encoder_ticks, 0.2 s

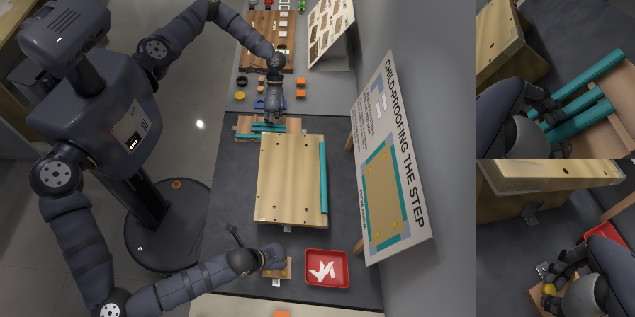R joints 60 40 -79 88 66 -44 3, 582 -122 29, 0 0 -100, 70 72 0, 10, tips 15 32 125, 24 58 125, 7 57 125, -10 43 56, -22 41 51. L joints 58 86 -84 99 125 -52 -82, 393 399 62, 0 0 -100, -27 96 0, 25, tips 15 -27 124, 23 -67 125, 6 -67 125, -10 -40 66, -22 -39 60. Torso joints 661. Base. Camera 646 -363 1035, -26 47 -85, 92 38 -7
2733,2500,1146,3048,2797,1552,2081,10,15,32,125,24,58,125,7,57,125,-10,43,56,-22,41,51,2706,3031,1094,3177,3467,1451,1113,25,15,-27,124,23,-67,125,6,-67,125,-10,-40,66,-22,-39,60,661,0,0,2048

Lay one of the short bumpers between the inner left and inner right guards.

2728,2498,1144,3041,2797,1559,2076,0,13,39,123,23,55,124,6,54,124,-10,44,56,-22,41,51,2706,3029,1094,3175,3466,1450,1114,25,15,-27,124,23,-67,125,6,-67,125,-10,-40,66,-21,-39,60,661,0,0,2048
